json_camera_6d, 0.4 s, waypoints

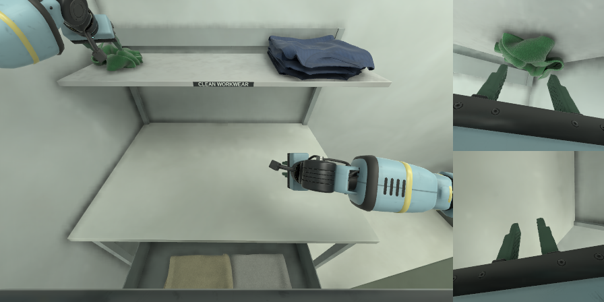R 218 65 600, -1 3 100, 1 -100 3, 28. L -396 -344 537, -24 -14 96, -96 20 -21, 66. Base. Head 0 43. Camera 1416, 0 -73 -68
{"right": {"position": [0.218, 0.065, 0.600], "rotation": [-1.000, -0.011, -0.010, 0.011, -1.000, 0.029], "gripper": 0.028}, "left": {"position": [-0.396, -0.344, 0.537], "rotation": [0.163, 0.970, 0.179, -0.957, 0.200, -0.212], "gripper": 0.066}, "base": [0.000, 0.000, 0.000], "head": [0.000, 0.749]}

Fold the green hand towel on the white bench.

{"right": {"position": [0.218, 0.065, 0.600], "rotation": [-1.000, -0.011, -0.010, 0.011, -1.000, 0.029], "gripper": 0.028}, "left": {"position": [-0.412, -0.342, 0.566], "rotation": [0.163, 0.970, 0.179, -0.957, 0.200, -0.212], "gripper": 0.069}, "base": [0.000, 0.000, 0.000], "head": [0.000, 0.748]}
